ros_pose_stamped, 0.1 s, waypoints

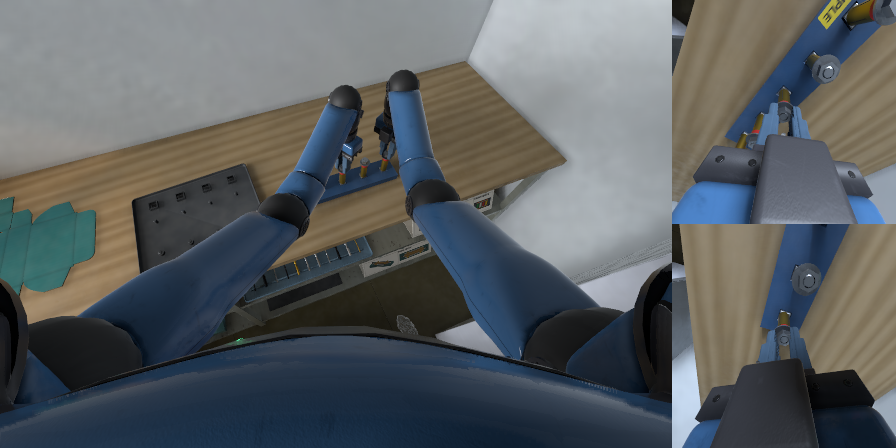R 695 -173 107, 0 0 -100, 65 76 0, 19. L 643 -31 106, 0 0 -100, 65 76 0, 19. Base. Camera 95 -1 756, 47 -1 -88, -2 -100 0
right_pose: {position: {x: 0.6954, y: -0.1728, z: 0.1073}, orientation: {x: 0.344, y: 0.939, z: -0.001, w: 0.000}}
right_gripper: {position: 0.0186}
left_pose: {position: {x: 0.6428, y: -0.0311, z: 0.1063}, orientation: {x: -0.344, y: -0.939, z: -0.001, w: 0.001}}
left_gripper: {position: 0.0186}
base: {forward: 0.0000, left: 0.0000, turn_left: 0.000}

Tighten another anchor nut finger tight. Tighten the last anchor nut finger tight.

right_pose: {position: {x: 0.6947, y: -0.1736, z: 0.1073}, orientation: {x: 0.577, y: 0.816, z: -0.001, w: 0.000}}
right_gripper: {position: 0.0136}
left_pose: {position: {x: 0.6427, y: -0.0312, z: 0.1053}, orientation: {x: -0.577, y: -0.817, z: -0.001, w: 0.000}}
left_gripper: {position: 0.0136}
